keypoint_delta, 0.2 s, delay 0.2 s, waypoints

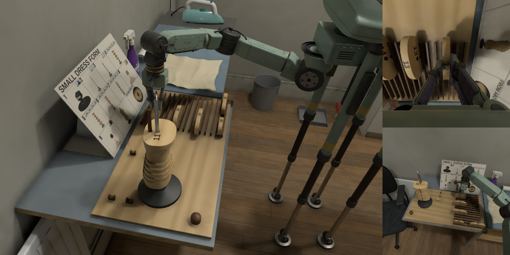R -104 666 896, 0 100 -4, -98 0 19, 15. Base. Camera 756, 3 65 76, 100 -4 0

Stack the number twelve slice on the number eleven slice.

R502495500482500503510500497 B500500500
